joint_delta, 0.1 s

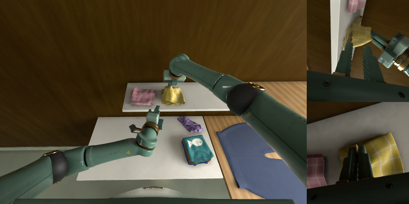R joints 72 8 -76 44 76 -72 -120, 663 -103 1224, 44 5 -90, 0 -100 -6, 4. L joints 33 17 -78 100 -18 -74 15, 471 -21 1214, 94 -25 -24, 24 -2 97, 19. Torso joints 658. Base. Head 0 48. Camera 91 0 1695, 67 0 -74, 0 -100 0

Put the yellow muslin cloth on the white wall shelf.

R500502505498507503490496 L502500498497496505502500 B500500500
